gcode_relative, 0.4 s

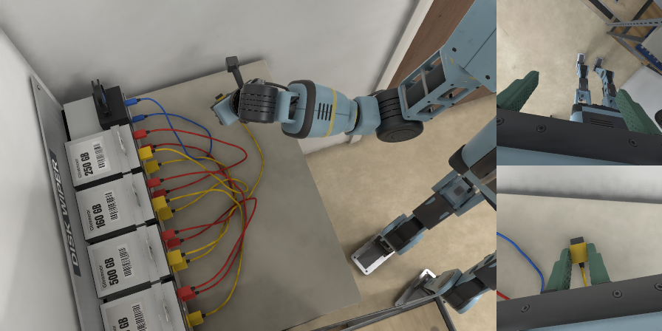R 287 -609 37, -3 -58 -81, -100 5 0, 23. L 292 199 385, 0 0 -100, 0 -100 0, 110. Camera 599 -167 1030, -23 -27 -93, -75 66 0

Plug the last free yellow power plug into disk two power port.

T1 G91 G1 X41.3 Y46.2 Z60.5 A-0.1 B-0.2 C11.8 S0.0
